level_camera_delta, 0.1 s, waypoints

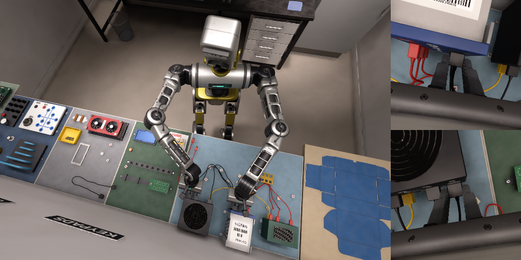R -77 988 9, -12 89 -43, -97 -1 24, 23. L 148 957 -48, -10 90 -43, -97 0 24, 23. Base. Camera 1935, -5 94 34, 100 5 0

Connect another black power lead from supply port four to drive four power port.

R496500483500500499477 L496500486496500501477 B500500500
